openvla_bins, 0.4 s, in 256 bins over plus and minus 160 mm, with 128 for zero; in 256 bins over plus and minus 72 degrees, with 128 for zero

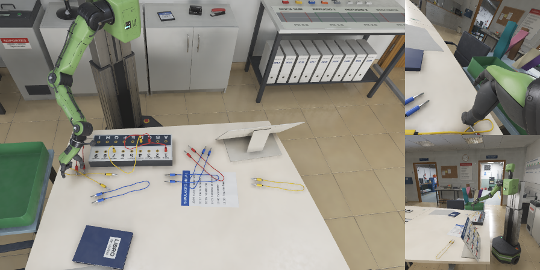R -627 174 1394, -4 78 63, -71 42 -57, 49, tips 15 5 123, 15 94 126, 6 43 74, -10 40 66. Base. Camera 1358, 8 -63 -77

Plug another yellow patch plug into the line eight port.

152 140 139 117 129 91 60 129 142 117 129 115 113 128 128 128 128 128 128 128 128 128
